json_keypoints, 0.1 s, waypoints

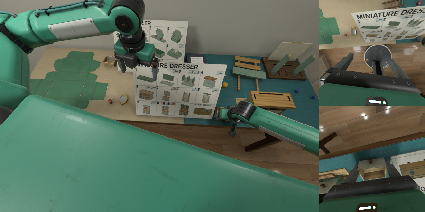R 526 -210 21, 31 6 -95, -21 98 -1, 76. L 423 200 342, 0 0 -100, 0 -100 0, 110. Base. Camera 116 20 751, 44 15 -89, 32 -95 0
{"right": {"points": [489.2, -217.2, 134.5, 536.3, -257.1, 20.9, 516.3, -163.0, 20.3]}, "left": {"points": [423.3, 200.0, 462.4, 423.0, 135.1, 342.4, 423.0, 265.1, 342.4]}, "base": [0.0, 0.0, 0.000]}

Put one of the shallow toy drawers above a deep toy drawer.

{"right": {"points": [489.7, -217.4, 136.8, 535.0, -252.0, 22.8, 517.1, -167.6, 22.7]}, "left": {"points": [423.4, 199.3, 462.5, 423.2, 134.4, 342.4, 423.2, 264.4, 342.6]}, "base": [-0.4, 0.5, 0.000]}
